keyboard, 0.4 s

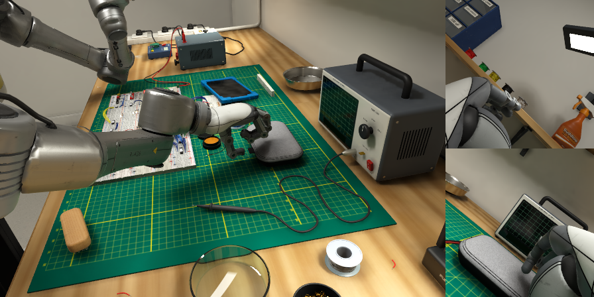R 41 385 618, 42 89 15, 84 -45 30, 31, tips 14 18 123, 16 84 124, 7 47 80, -11 43 71. L -90 18 867, 84 -10 -53, -46 37 -81, 104, tips 9 10 133, 25 -112 135, 6 -113 135, -11 -113 131. Camera 1223, -4 53 84, 100 8 0

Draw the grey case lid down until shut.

R> a34 r72 s10 z8 thumb -2 -5 4 index 0 3 4
